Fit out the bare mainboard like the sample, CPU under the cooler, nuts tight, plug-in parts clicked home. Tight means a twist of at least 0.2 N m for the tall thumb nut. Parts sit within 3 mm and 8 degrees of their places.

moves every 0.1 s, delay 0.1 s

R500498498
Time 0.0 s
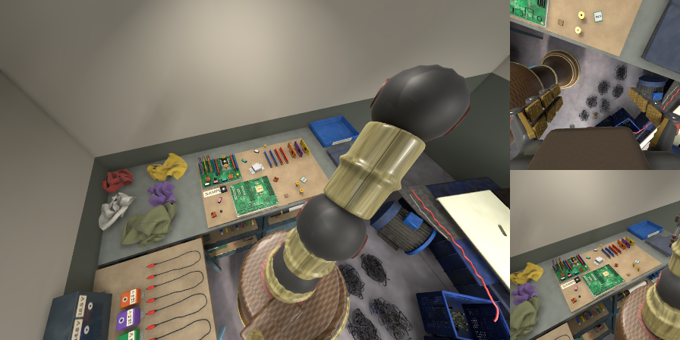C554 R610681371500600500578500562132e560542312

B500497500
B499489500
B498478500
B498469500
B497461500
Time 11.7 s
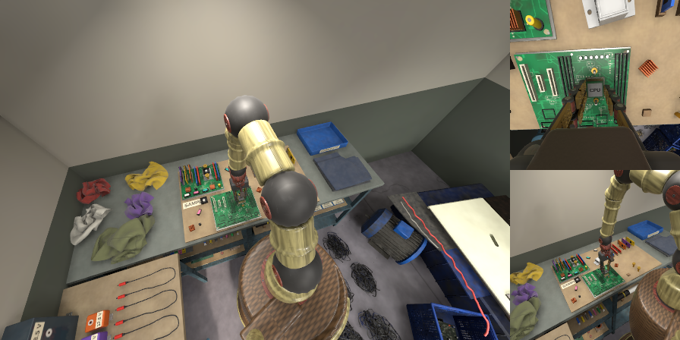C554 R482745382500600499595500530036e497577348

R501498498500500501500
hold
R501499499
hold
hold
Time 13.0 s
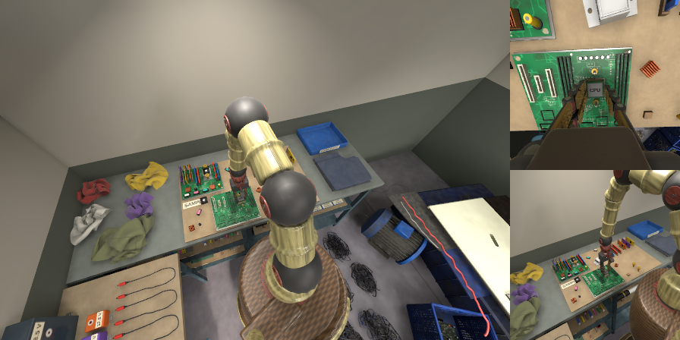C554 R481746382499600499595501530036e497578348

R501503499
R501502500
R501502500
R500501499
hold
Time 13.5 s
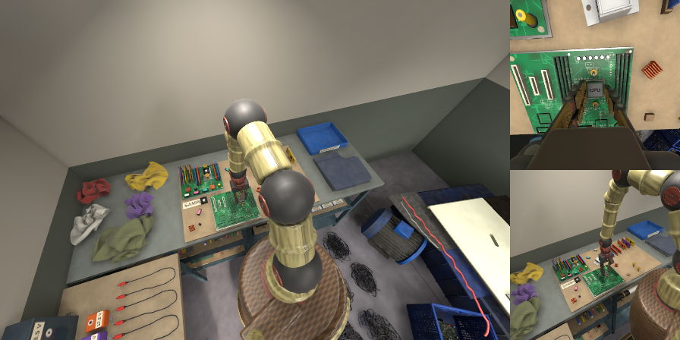C554 R482748382500600500595500530036e496580349

hold
R500500499500500500510
hold
hold
hold
hold
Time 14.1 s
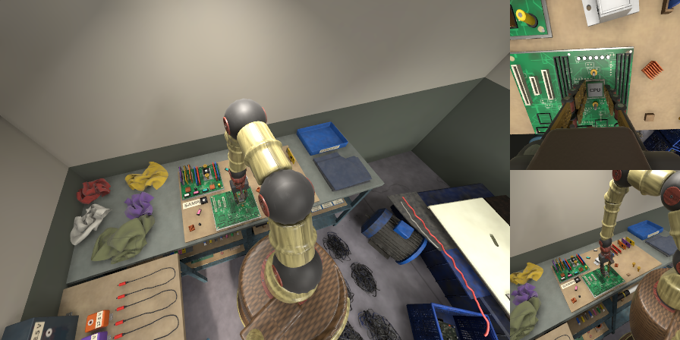C554 R482748382500600500595500530040e496580350

hold
R500495501500502500500
R500487504500504500500
R499480512500512500522
R499479522500524500500
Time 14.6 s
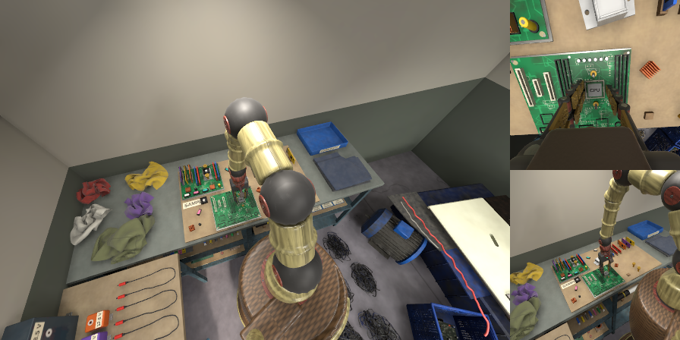C554 R482745383500600500596500526047e496579349

R498483532500533500500
R497488537500536500500
R497492538500537500500
R497492538500538500500
R497492537501538500500
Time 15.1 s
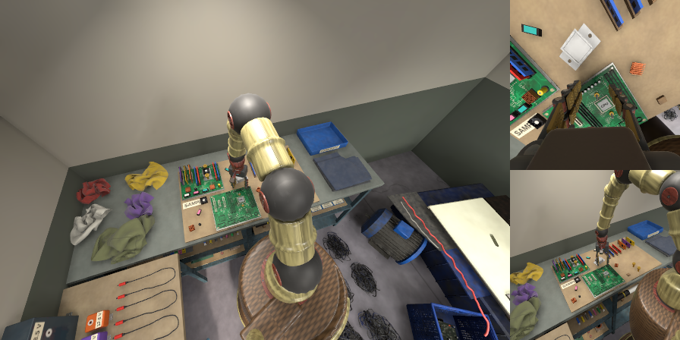C554 R480739402500600499592499460068e499579353

R497492536501538500500
R497495533501535500500
R497498529501530500500
R498502522501523500500
R499505514500515500500
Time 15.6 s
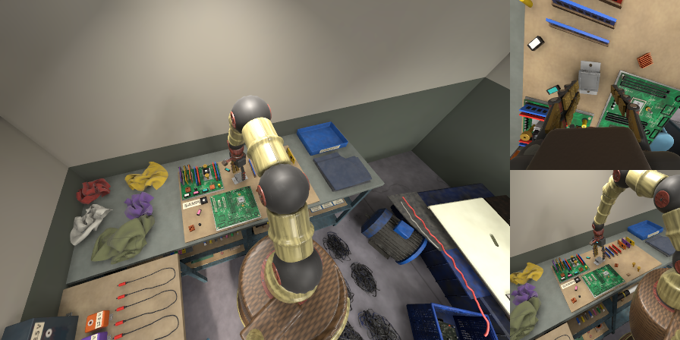C554 R478737418500600499558499418068e499583358

R499505506501508500500
hold
R500499498
hold
hold
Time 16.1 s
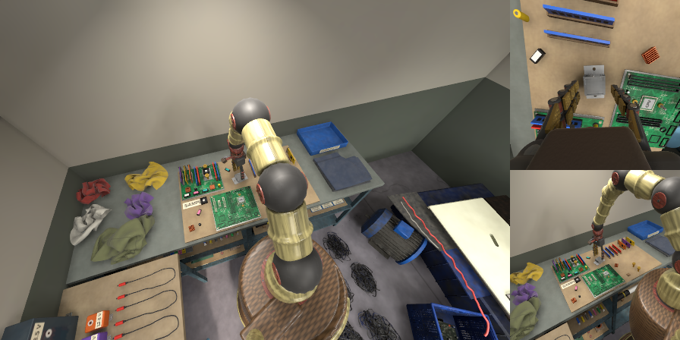C554 R478740421500600500549500413068e499587360

R499504499
R499510499
R499514498
R499513499500500501500
R500512499
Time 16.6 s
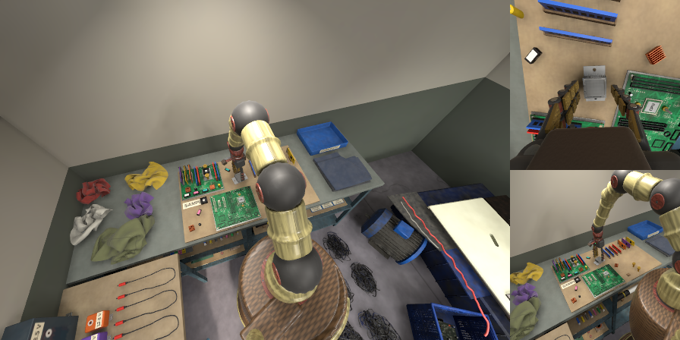C554 R478744421500600500549500413068e499590361

R501510498
hold
R500500499
hold
R500498499500500500460
R500498499500500500460
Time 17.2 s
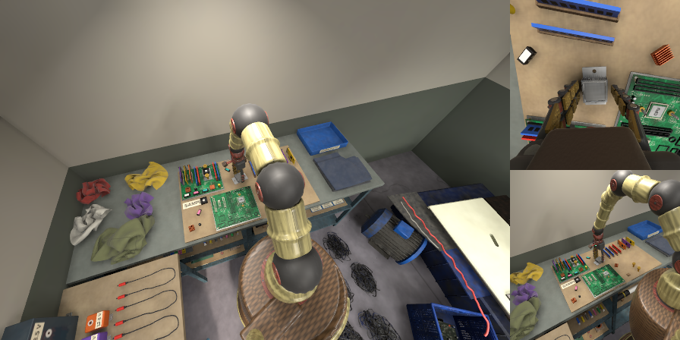C554 R478748421500600500549500413068e498593363

R500498499500500500460
hold
R500498498500500500460
R500498498500500500460
R500498498501500500460
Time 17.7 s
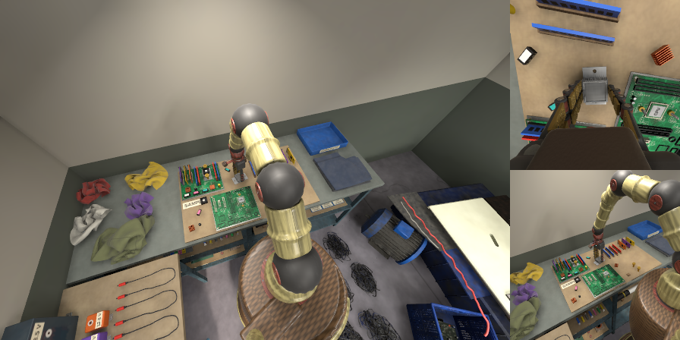C554 R478748421500600499549500413052e498593363

R500498499501500500490
R500499499500500500490
R500499499500500500490
hold
hold
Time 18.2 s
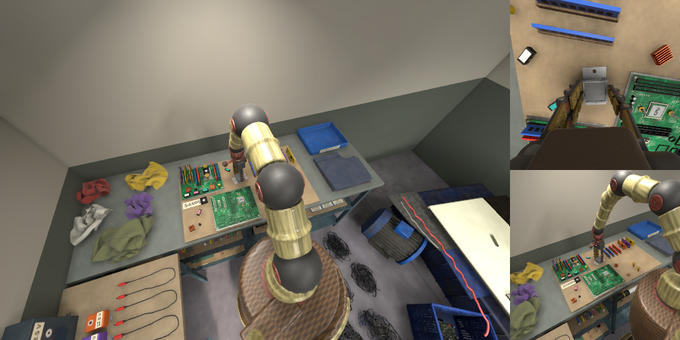C554 R478748421500600500549500413051e498593363

hold
hold
hold
R500489497500499499500
R500480495500496500500
R500471487501488500500
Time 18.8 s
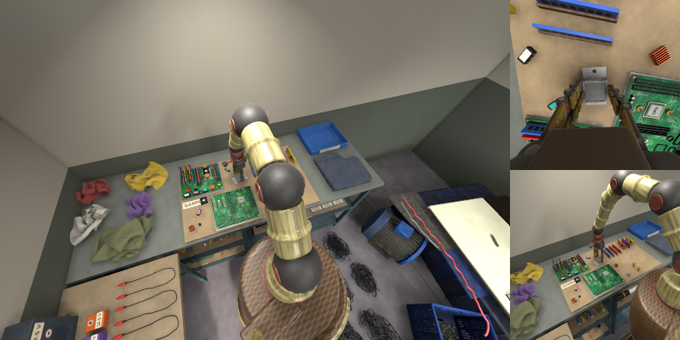C554 R478745420500600500551500414051e499590361

R502469476500479500500
R503474469500471500500
R504482466499468500500
R504490464499466499500
R503491465499466499500
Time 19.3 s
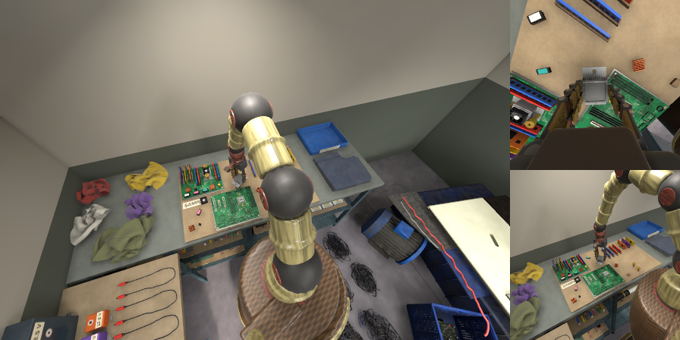C554 R479734406500600500586500449051e500577352

R503492465499465500500
R503491465500466500500
R504494464500467500500
R504496466500468500500
R503502471499472500500
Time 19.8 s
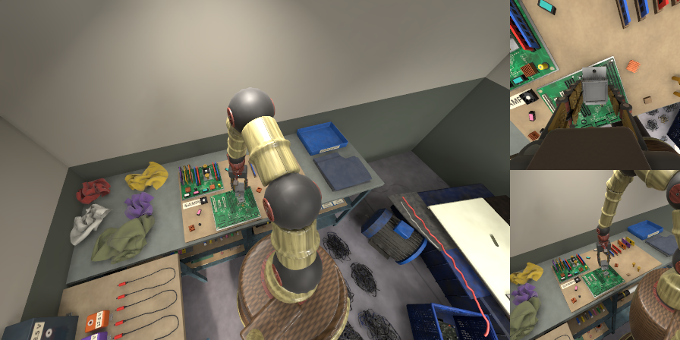C554 R481732388500600500600500508051e500569344

R502507478499478500500
R502511486499486500500
R502511492500493500500
R501505497
hold
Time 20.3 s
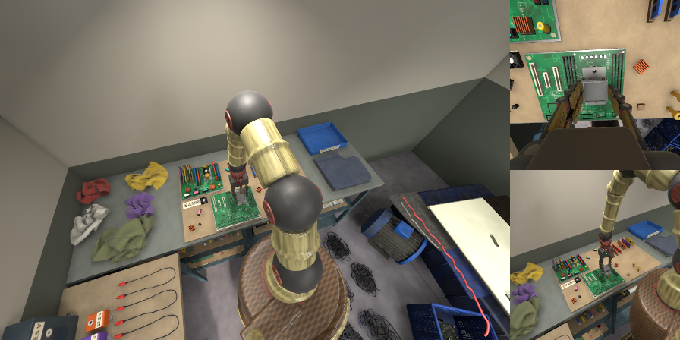C554 R482737382500600500595500530051e499571343

R501498499500500500500
R501498499
hold
R500501500
R500503499500499500500
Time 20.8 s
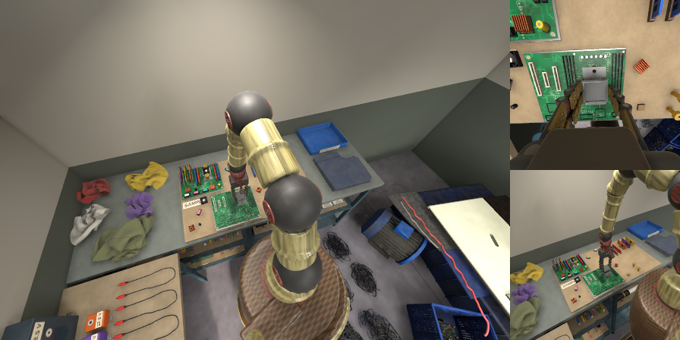C554 R482737382500600500595500530051e499571344

R500504499
R500504499
R501506499
R501507499
R501507499
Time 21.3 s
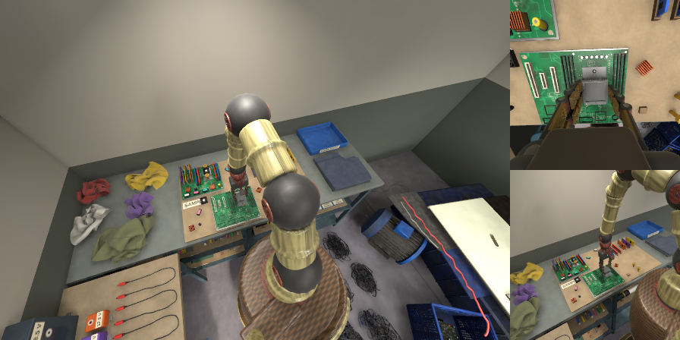C554 R482741382500600499595500531051e498574345

R500506499
R500504499
R501503499
R501501499
hold
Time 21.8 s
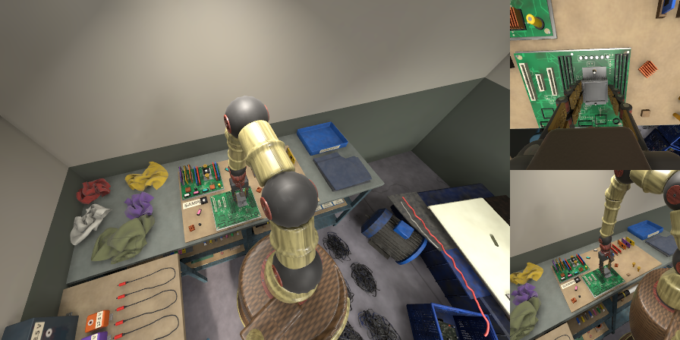C554 R482744382500600499595500531051e497577347

hold
hold
R501501499500500500510
hold
hold
hold
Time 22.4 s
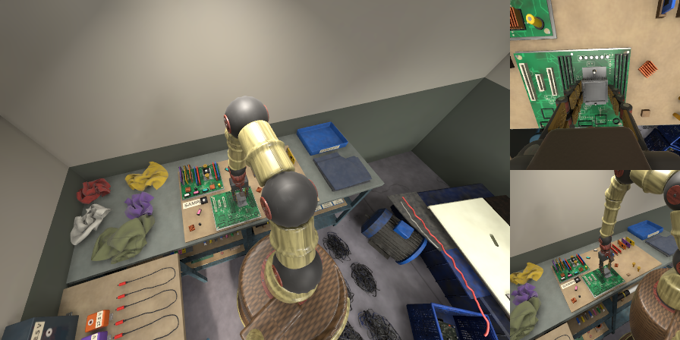C554 R482744382500600499595500531053e497577348

hold
hold
R501492498
R501483499
R507476500500496500478
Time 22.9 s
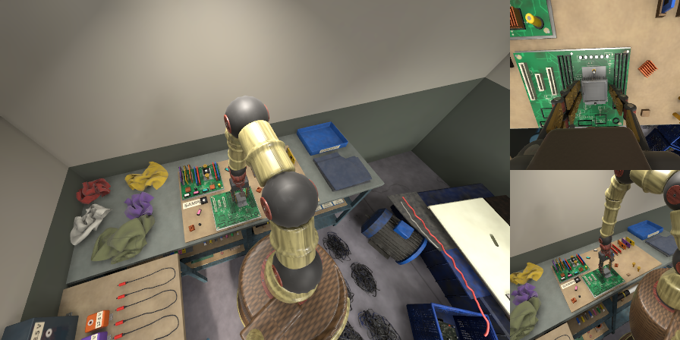C554 R482743381500600499595500531061e497577347

R518476501500489500500
R533481502500480500500
R547488505500472500500
R556494506500468500500
R558497506500466500500
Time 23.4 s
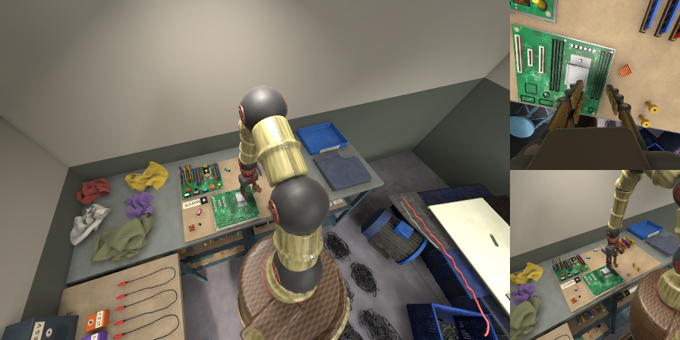C554 R497734383500600500580501560045e507568344

R558498505500465499500
R557497505500465499500
R554498505500467499500
R549499504501470499500
R542501503501474499500
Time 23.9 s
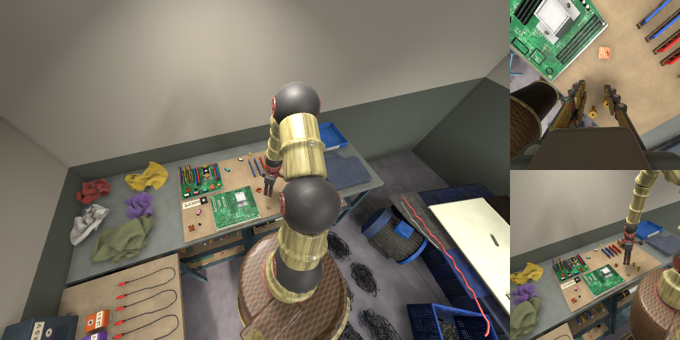C554 R525733386499600499532501595039e525567346

R535502503500479499500
R526505502500484499500
R517508501500489499500
R509507499501494499500
R503503499
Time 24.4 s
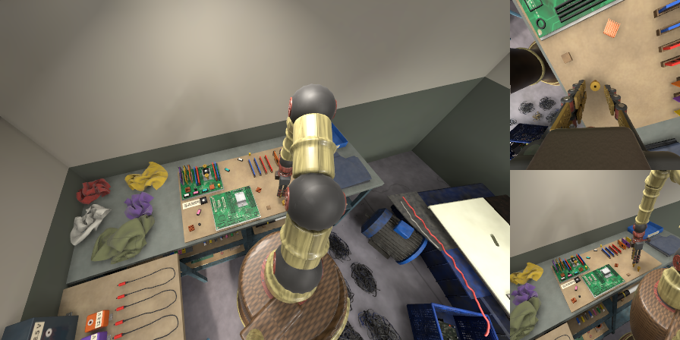C554 R539736388499600499501501600039e535570348

hold
R500498498
hold
R501501499
R501507499
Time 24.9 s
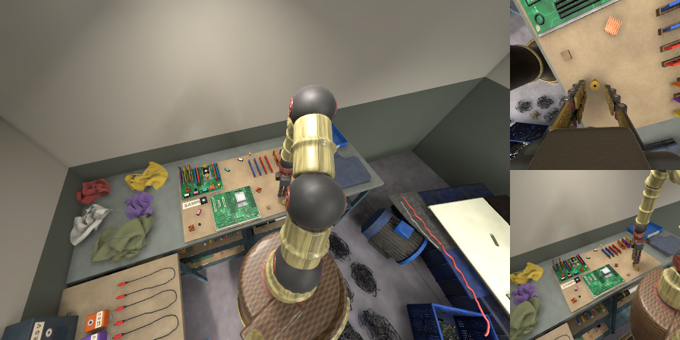C554 R540737388500600500501500600039e536571349

R500511498
R500512498
R500510499
R500509498
R500507498
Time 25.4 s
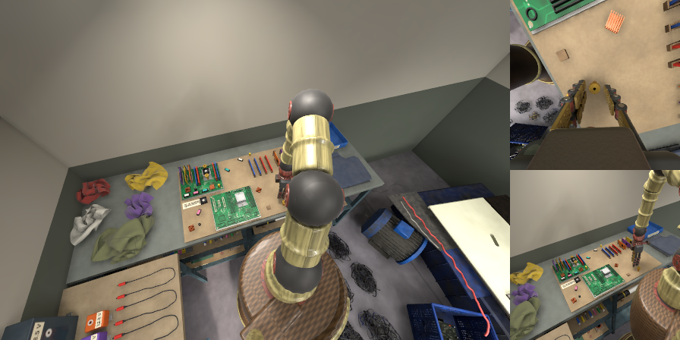C554 R540743388500600500501500600039e536575352

hold
hold
R500498499500500500461
R500498498
Re498501506
hold
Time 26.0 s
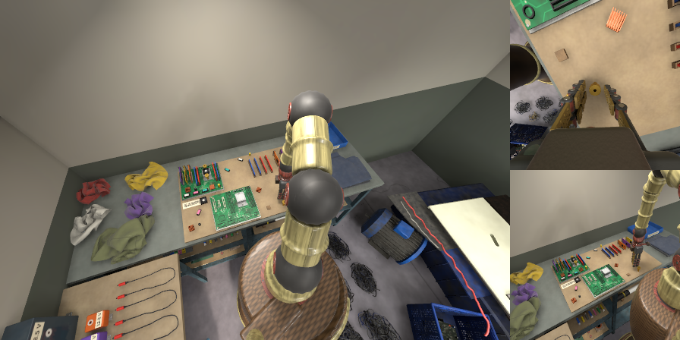C554 R540745388500600499501501600039e537577353

hold
hold
hold
hold
hold
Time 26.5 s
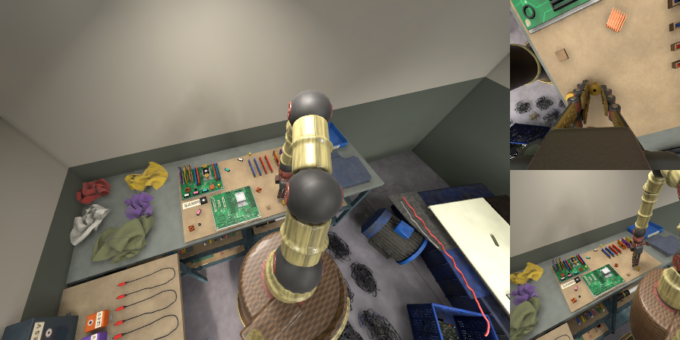C554 R540745388500600499501501600023e537577353

hold
hold
hold
hold
hold
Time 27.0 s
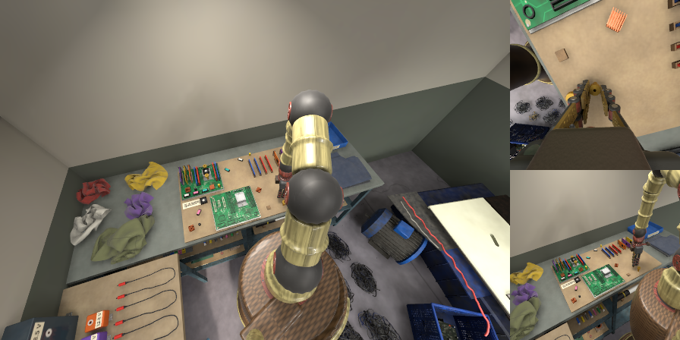C554 R540745388500600499501501600022e537577353

R500492499
R499485499500499500500
R497479499500498500500
R493477499500495500500
R480477499500485500500
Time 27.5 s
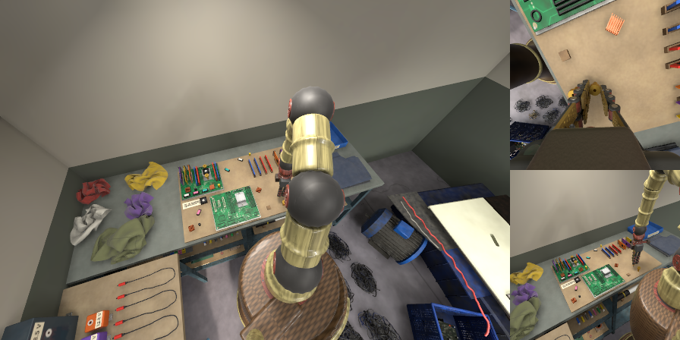C554 R539739388500600499499501600022e536573351

R466479500500473500500
R453484501500463500500
R445489502500456500500
R442492501500453501500
R442492501500453501500
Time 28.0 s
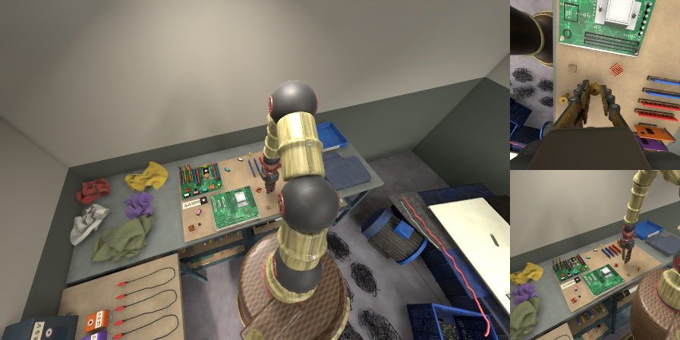C554 R518731389501600500443501582022e524567346

R443492501500454501500
R444492501500455501500
R448494501499458501500
R454496501499463501500
R463501500500470501500
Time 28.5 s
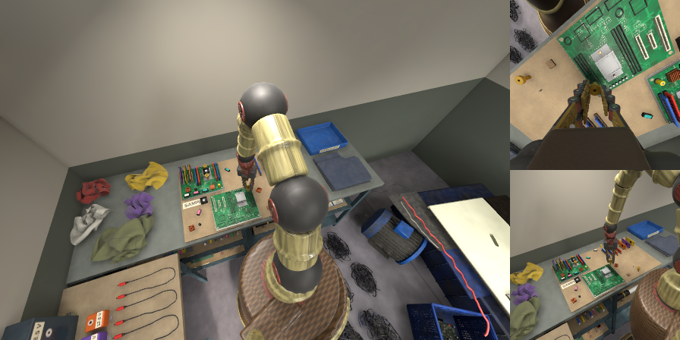C554 R490728390502600500401502517022e507566344

R471506500500476502500
R482511500500484502500
R490512500500491501500
R497508499
hold
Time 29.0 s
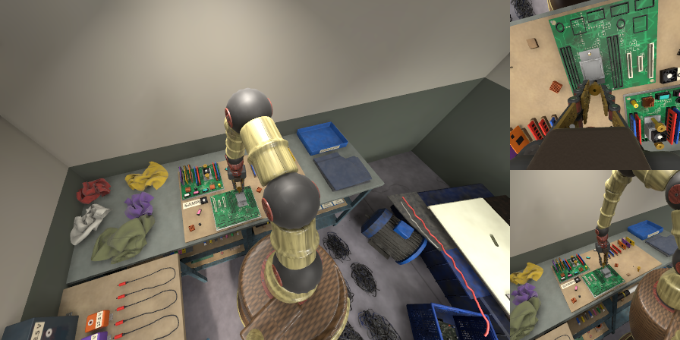C554 R479733390501600499401501485022e499571345

hold
hold
R500501500
R500504500
R500505500
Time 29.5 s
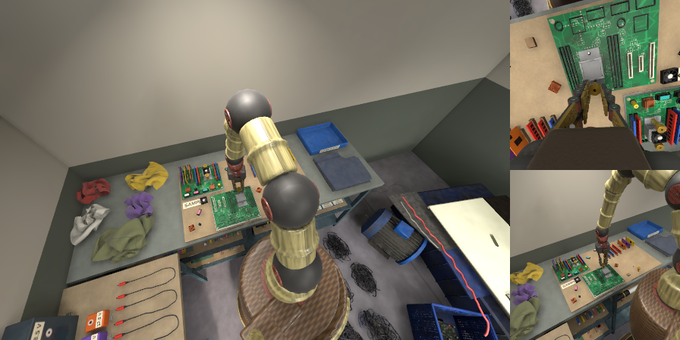C554 R479734391500600500401500485022e498572346

R501504499
R501504499
R501505498
R500505499
R500504499
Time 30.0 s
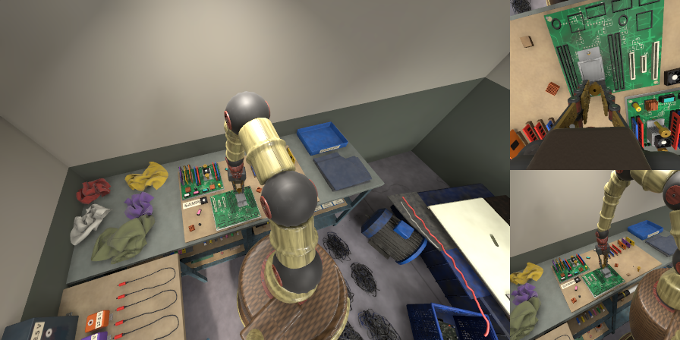C554 R479737390500600500401500485022e498574347

hold
hold
R501501499500525500500
R501500499500549500500
R500500499501561500500
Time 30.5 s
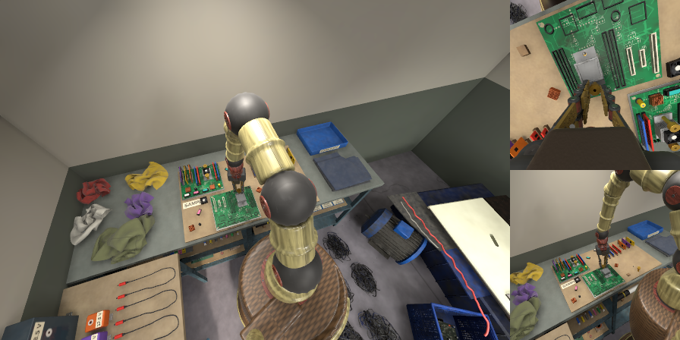C554 R479738391500600500400501507022e497575348

R500500499501562500500
R500500499500563500500
R500500499500563500500
R500500499500563500500
R500500499500563500500
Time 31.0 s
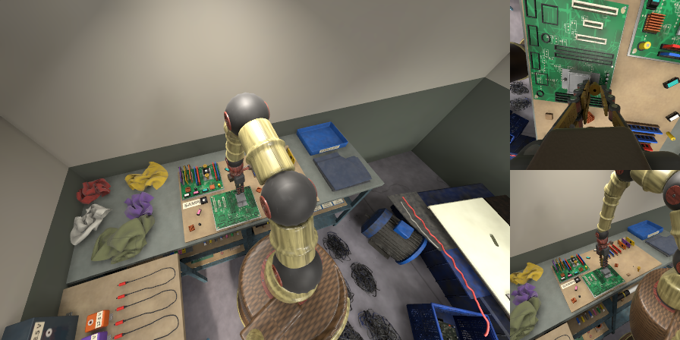C554 R479738391501600500462501592022e497575348

R499499500501563500500
R499499500500562500500
R499499500500562500500
R499499500501563500500
R499499500501563500500
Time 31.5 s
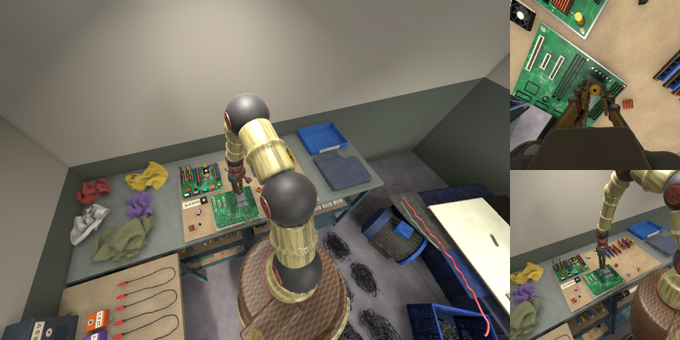C554 R479738391501600499566500575022e497575348

R499499501501563500500
R499499501501563500500
R500499501501562499500
R500499501500562499500
R500499501500563499500
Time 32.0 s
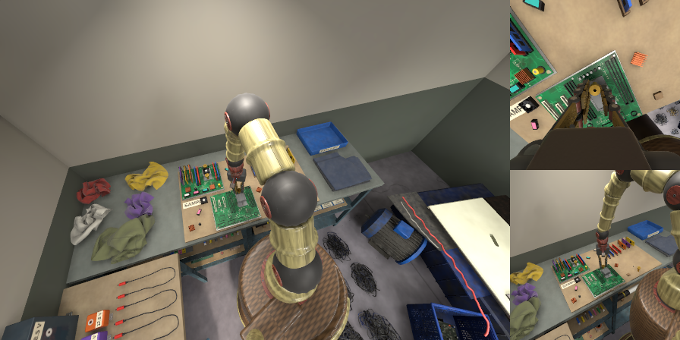C554 R479738391500600499597500474022e497575348

R500498501501563500500
R500498501501563499500
R501498501501562499500
R501498501501562500500
R501498501501563500500
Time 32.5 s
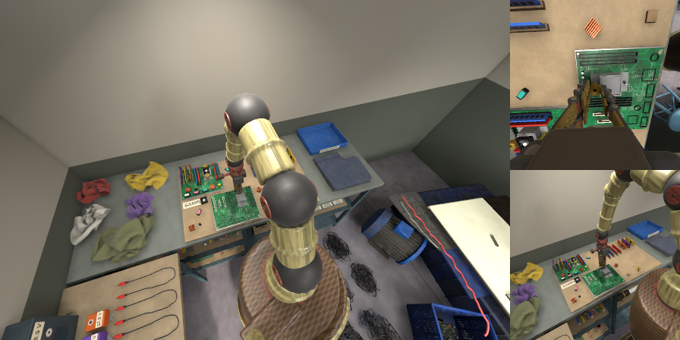C554 R479738390500600499520499402022e498575348

R501498500501563500500
R501498500501563500500
R501498500500558499500
R501498500500537499500
hold
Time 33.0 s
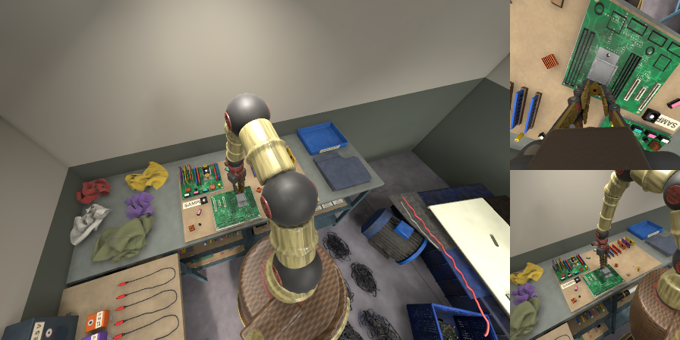C554 R479738390500600499422500438022e498575347

R501498499501503500500
hold
hold
R501498500500499500511
hold
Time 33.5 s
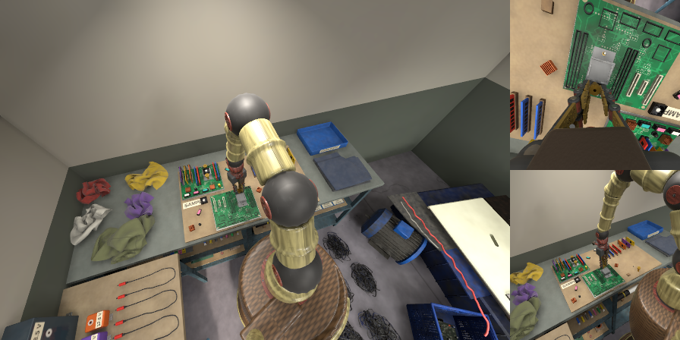C554 R479738390500600500420500440022e498575347

hold
hold
hold
hold
hold
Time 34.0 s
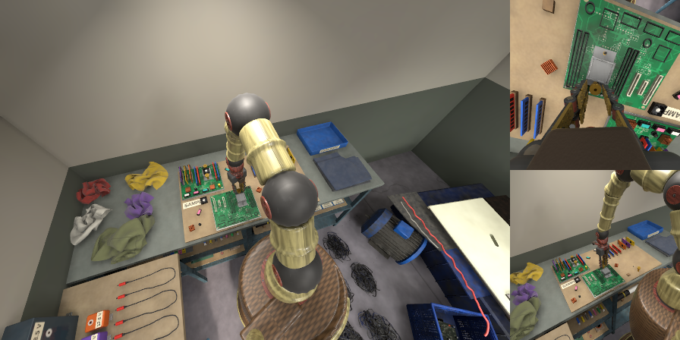C554 R479738391500600500421499439034e498575347

hold
R500499498500497500500
R500499498500477500500
R501499499500456500500
R501498499500445500500
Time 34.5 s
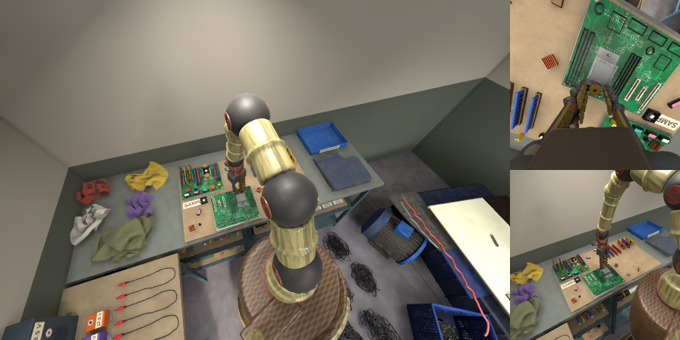C554 R479738391500600499443499418033e498575347

R501498499500443500500
R500498499500442500500
R500498499500442500500
R500498499500442500500
R501499499500442501500
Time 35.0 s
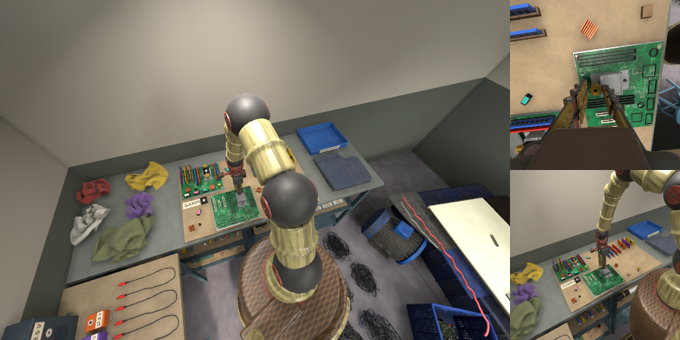C554 R479738391501600499532499405033e498575347

R501499499500442501500
R501498499500443500500
R500498499500443500500
R500498499500442500500
R500499499500442500500
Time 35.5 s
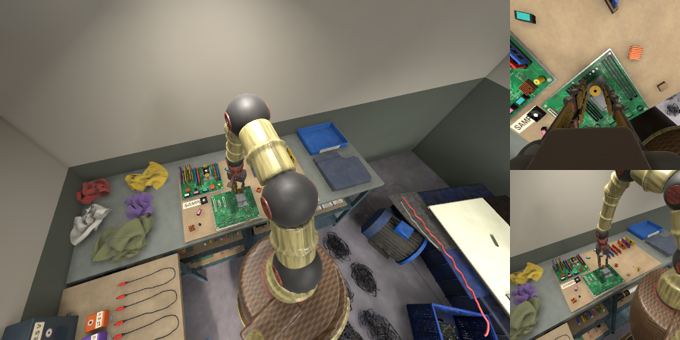C554 R479738390500600499598500479033e498575347

R500498499500442500500
R501499499500443500500
R501498500500443500500
R501499499500442500500
R500498499500442500500
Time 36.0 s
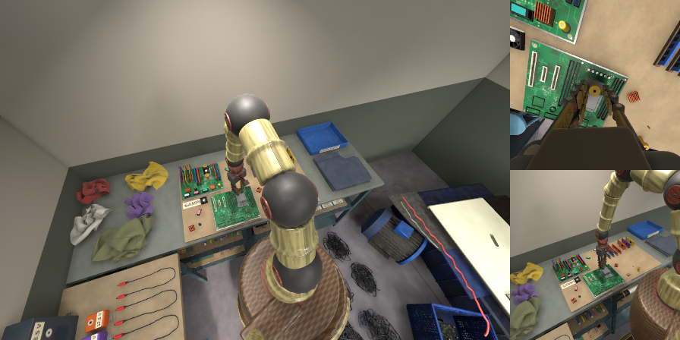C554 R479738391501600500559500580033e498575347

R500499499500442500500
R500498499500442500500
R501498499500442500500
R501498499500443500500
R501499499500443500500
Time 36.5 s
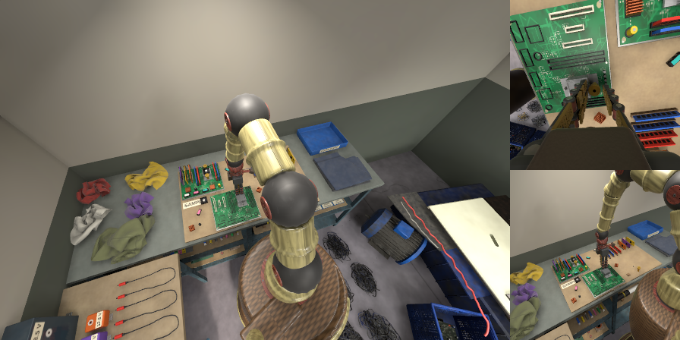C554 R479738391501600500470500595033e498575347

R500499499500442500500
R500498499500442500500
R500498499500442500500
R500498499500443500500
R501499499500446500467
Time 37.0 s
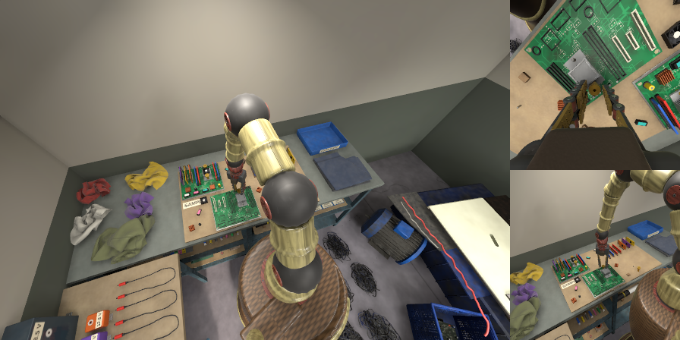C554 R479738391501600500403501523033e497575347

R501499499500465500500
hold
hold
hold
hold
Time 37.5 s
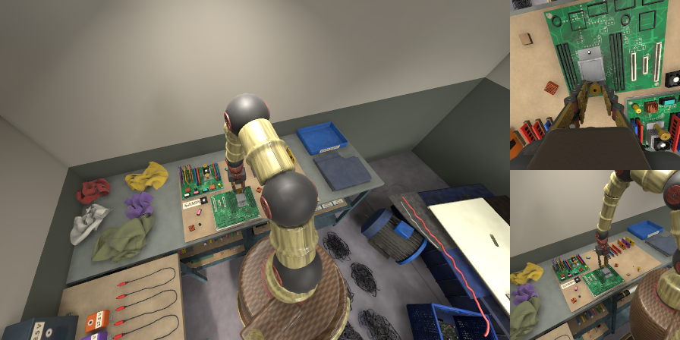C554 R479738391501600500402501482029e497575347

hold
R501498499
hold
hold
hold
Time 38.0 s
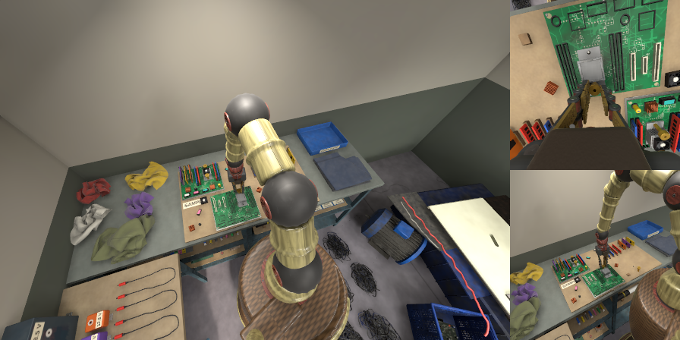C554 R479738390501600500402501483023e498575347

hold
hold
hold
R501498499500523500500
R501498499500546500500
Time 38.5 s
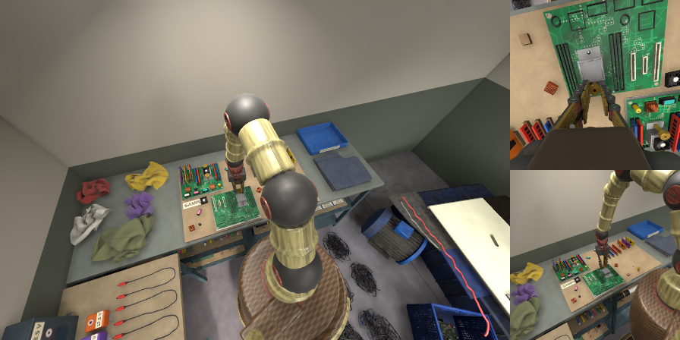C554 R479738390501600500400501494023e498575347

R501498499500556500500
R501498499500557500500
R500498499500558500500
R500498499500558500500
R500498499500558500500
